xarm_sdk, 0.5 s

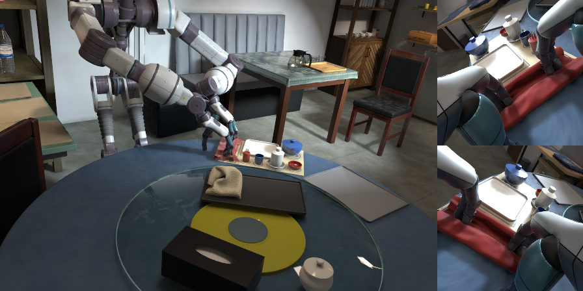R 722 213 30, -12 1 -99, 57 82 -6, 75, tips 22 10 153, 30 105 155, 6 106 154. L 611 303 29, 2 -10 -100, -73 -68 5, 74, tips 21 -11 153, 30 -105 155, 6 -105 155. Base. Camera 2048 -608 794, -76 48 -43, 49 86 9
right.set_servo_cartesian([721.7, 213.5, 29.8, -176.4, -6.1, 144.5])
right.set_gripper_position(538)
right.move_thumb(21.5, 10.1, 153.4)
right.move_index(30.3, 105.3, 154.5)
right.move_middle(5.9, 106.2, 154.5)
left.set_servo_cartesian([611.1, 302.7, 29.5, 176.9, -4.7, -47.1])
left.set_gripper_position(530)
left.move_thumb(21.3, -10.7, 153.4)
left.move_index(29.8, -105.4, 154.8)
left.move_middle(5.9, -105.3, 154.5)
base.move(0.0, 0.0, 0.0)

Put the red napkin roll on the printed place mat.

right.set_servo_cartesian([713.5, 200.8, 27.8, -176.4, -6.1, 144.5])
right.set_gripper_position(536)
right.move_middle(5.8, 105.3, 154.4)
left.set_servo_cartesian([603.6, 291.2, 26.0, 176.4, -5.1, -47.0])
left.set_gripper_position(534)
left.move_thumb(21.2, -10.6, 153.5)
left.move_index(29.8, -105.7, 154.8)
left.move_middle(5.9, -106.0, 154.7)
base.move(0.1, 0.2, 0.0)
